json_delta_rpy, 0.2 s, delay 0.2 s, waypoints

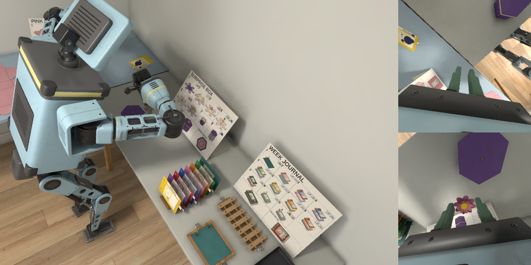R 417 -43 166, 15 -4 -99, 24 97 0, 49. L 361 328 314, 1 0 -100, -86 -51 0, 18. Base. Camera -120 -1046 1267, 46 49 -74, 82 -56 13

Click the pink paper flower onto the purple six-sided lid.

{"right": {"position": {"x": -31.1, "y": 86.3, "z": -14.9}, "rotation": {"roll": -0.1, "pitch": -0.3, "yaw": 37.4}, "grip": 0.39}, "left": {"position": {"x": -0.4, "y": -0.8, "z": 0.0}}, "base": {"forward": -0.1, "left": -0.1, "turn_left": 0.0}}
